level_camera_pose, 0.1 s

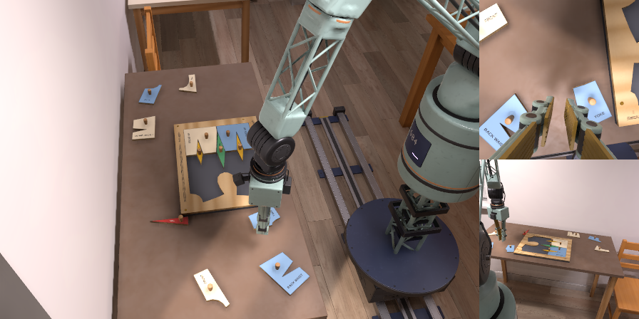R 70 1043 706, -1 100 1, 14 -1 99, 21. Camera 1123, 0 74 68, 100 0 0
R518761427499600501514499599021

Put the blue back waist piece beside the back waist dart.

R522761415500600500513500599021
